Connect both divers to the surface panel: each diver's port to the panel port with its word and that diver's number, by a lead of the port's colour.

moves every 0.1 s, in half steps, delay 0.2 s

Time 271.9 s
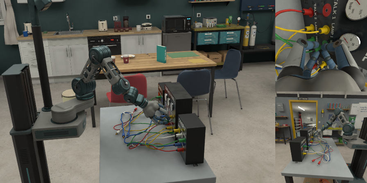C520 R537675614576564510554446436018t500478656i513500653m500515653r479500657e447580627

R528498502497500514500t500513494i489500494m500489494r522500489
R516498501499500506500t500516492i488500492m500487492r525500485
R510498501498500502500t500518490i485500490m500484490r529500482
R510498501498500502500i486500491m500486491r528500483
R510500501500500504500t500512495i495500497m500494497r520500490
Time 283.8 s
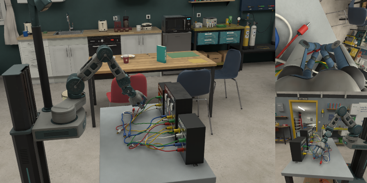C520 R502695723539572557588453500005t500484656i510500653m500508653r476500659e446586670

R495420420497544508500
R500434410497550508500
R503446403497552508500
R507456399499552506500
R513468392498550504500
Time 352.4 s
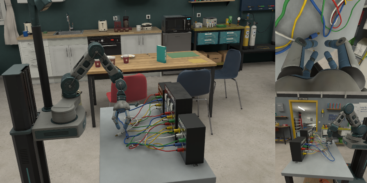C520 R471695631500580441429458443037t500472658i528500658m500528657r472500657e434584673

hold
hold
R514502495492496501500
R527508492484490499500
R533522489478488498500
R529534487478488498500
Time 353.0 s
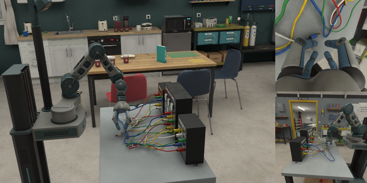C520 R471695631501579439430457443037t500472658i528500658m500528657r472500657e435585674

R519538492486492499500
R510536497e521538510
R504526498e510524503
R500516500e506512501
R498512500e500508500
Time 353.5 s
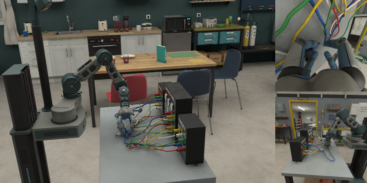C520 R478702628506570428434449445037t500472658i528500658m500528657r472500657e445597680

R498508500t500506500i494500500m500494500r504500501e498506500
R496506500t500511501i488500500m500488500r510500501
R498506502i488500500m500488500
R500506504t500504498i494500498m500494498r506500498
R500510502t500513494i485500493m500486493r518500492
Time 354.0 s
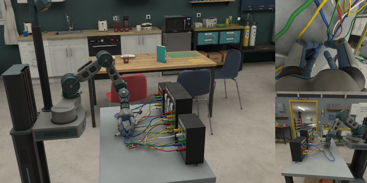C520 R478706628507570428434449444028t500477658i524500658m500524658r477500658e445599680

Rt500520490i478500488m500479488r527500486
R500510502t500520491i479500489m500480489r528500486
Ri486500492m500486492
hold
hold
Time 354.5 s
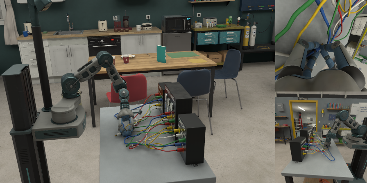C520 R478706629507569428434449445011t500480658i509500653m500510653r479500658e445600681

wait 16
R502496500t500521490i484500490m500484491r530500484
R504480500506498499500t500523488i482500488m500482489r532500482
R508456501508496501500r533500481
R510438505508490501500t500518491i488500493m500488493r526500486
R517428511508476503500t500512495i496500498m500496498r518500492
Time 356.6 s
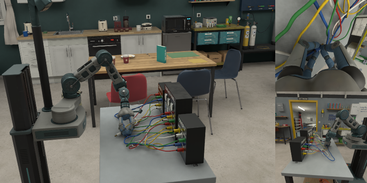C520 R478703629507571430435450443010t500480658i509500653m500509653r479500659e444598680

R522426518511460507500
R524432524511446509500t500514494i494500497m500494497r520500491
R527442528509436509500t500516492i490500494m500490494r523500488
R529452530505432510500t500517491i488500492m500488493r526500486
R531460531505430508500t500519490i485500491m500485491r529500484
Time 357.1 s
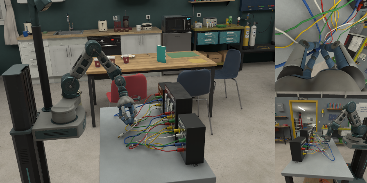C520 R484685634525578442461453421011t500480659i510500654m500510654r478500659e429580673

R533466533505430506500t500520489i483500489m500483489r532500482
R533470533502430504500t500522489i481500488m500481488r534500480
R537476537502430502500
R544480538502430500500
R552484544502430498500t500521489
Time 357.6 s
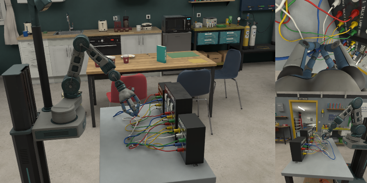C520 R493676643550581469519455413009t500481658i509500653m500509653r478500659e414570665

R559488549502434496500
R573494556503448490500
R584502561505462486500e562518493
R584512559507478485500
R575516550509492485500
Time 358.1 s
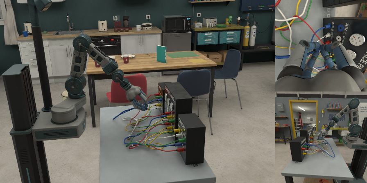C520 R510672657563578501559453435009t500481658i509500654m500509653r478500659e417569659

R563518533507498485500
R548516522505500488500
R531510513r535501480
R523504506r535501480
R516502501t500516492i488500493m500488493r528501485
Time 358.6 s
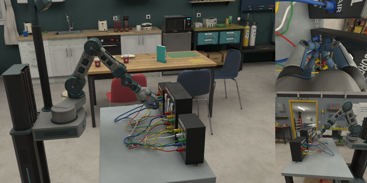C520 R526675667571570509558449436009t500481658i509500654m500509653r478500659e432575660

R508502499t500510496i496500498m500496498r520501491
R504500500t500510495r520502490
Ri495500497r520502490
R500500500r520502490
Rr521502490
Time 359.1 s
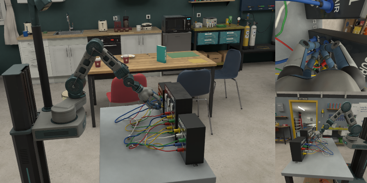C520 R530675668571569509558449436011t500480659i510500654m500510654r477500660e435576660

Rr521502490
Rr521502490
R502500500t500512495i492500496m500493496r523502489
R508500503501504494500t500513494i491500495m500491495r524502488
R516500505501506488500r525502488
R514500505r524502488
R512500503r524502488
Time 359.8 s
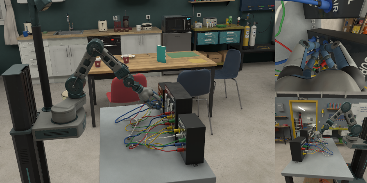C520 R531676668573567508555448435011t500480658i510500654m500510654r477500659e436577660

R512498499500502500500i492500495m500492495r524502488
R512498501500502502500r524502488
R510498501500500504500r524503488
R514496503500500504500t499516493i488500493m500488493r528503485
Rt499519491i484500490m500484490r532502482
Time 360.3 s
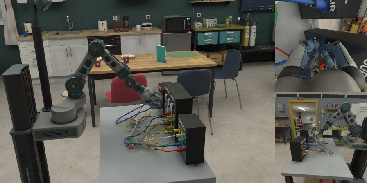C520 R533675669574567507553447434010t500481658i510500654m500510654r477500659e437578662

R512498503500500500500t499521489i480500487m500480487r536502478
Rt499523487i478500484m500478484r539502475
Rt499524486i476500483m500476483r541502473
R510498501500498496500t499525486i476500482m500475482r541502472
R498500500501496486500t499525485i474500480m500474480r543503470
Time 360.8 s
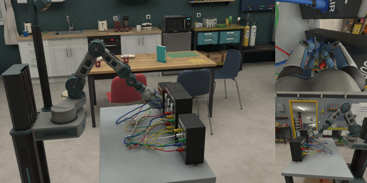C520 R534675669572569507555449434008t500482658i508500653m500509653r478500659e438578662

R488500499504496478500t499526485m500473480r544503469
R490500499503496484500t499526485r544503469
R498500498t499521489i480500486m500479486r538503476
R508500501500500500500t499515493i487500492m500487492r530503483
R512500501500500502500t499512495i492500495m500492495r526504487
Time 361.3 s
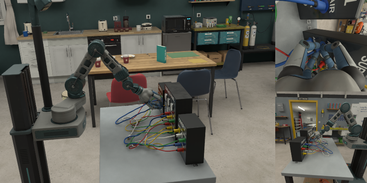C520 R532675669579561510551444435008t500482658i508500653m500509653r478500659e437578661

R512498501500500504500t499513494i490500494m500490494r527504485
R514496503500500504500t499516492i486500491m500486491r531504482
R514496503500500502500t499518490i483500489m500483489r534504479
R514496503500500500500t499520490i480500487m500480487r537504477
Rt499523487i476500483m500476483r541504473
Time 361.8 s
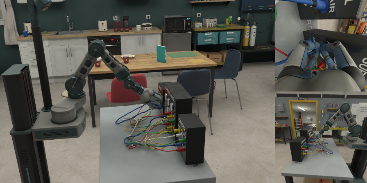C520 R533675669577563509553445435009t500481658i509500654m500510654r477500659e438578661

Rt499527484i471500477m500471477r547503466
R510498501t499527484r546504466
R500498500501496494500t499527484r546504466
R490500499501492490500t499526484r546504466
R492502499t499526484r546504465
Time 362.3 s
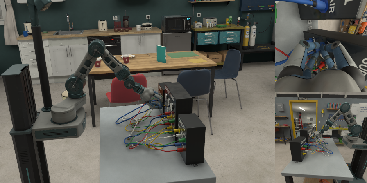C520 R533675669577564509553446435007t500482657i508500653m500509653r477500659e438578661

R500502500500496498500t499521488i478500483m500477484r541504473
R508500501t499516492i485500490m500485490r533505480
R512498501500500502500t499511495i491500494m500490494r528505485
R512496501500500504500t499511495i490500494r528505485
R514496503499500506500t499515493i485500491m500485491r534505481
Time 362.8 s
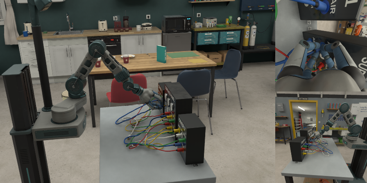C520 R533675669578561513554444437008t500482657i509500653m500509653r477500659e439578659

Rt499519490i481500487m500481487r538505476
R512496503t499521488i477500484m500477484r541505472
Rt499524487i474500481m500474481r544505469
Rt499526485i471500477m500471477r547504465
R510498501t499528483i468500473m500468473r550504461
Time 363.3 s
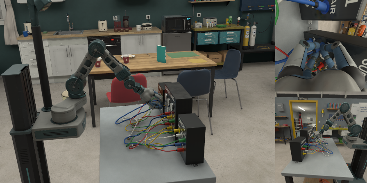C520 R533675669576564512556446437008t500482657i508500653m500509653r477500659e439578659

R500500500502498496500t499528483r550504461
R492500499502496496500t499527483i469500474m500468474r549504461
Rt499527483m500469474r549504461
R500500500t499522488i475500481m500474481r544505469
R508500501t499517492i482500488m500482488r537506477
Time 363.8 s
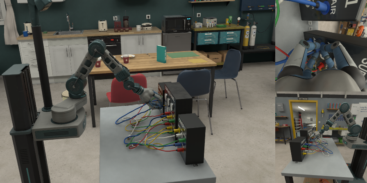C520 R533675669577563513556445438007t500483657i508500653m500509653r477500659e438578659

R512500501500500502500t499511495i489500493m500489493r530506483
R512496501498500504500t499513494i487500492m500487492r532506482
R514496503499500506500t499516493i483500489m500483489r535506479
R514496503t498519491i480500486m500479486r541506473
Rt498521489i476500483m500476483r544505469
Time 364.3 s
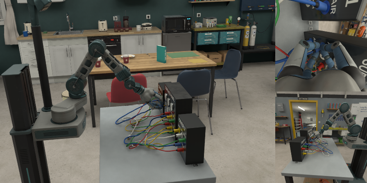C520 R533675669575565513558446438009t500482658i509500654m500510654r477500659e439578659

Rt498523487i474500480m500473480r544505468
Rt498525486i472500478m500472478r546505466
R512498501t498523487i473500479m500473479r545505467
R504500500t498522487i474500480m500474480r544505468
R494500499t498522488i475500481m500474481r544506469
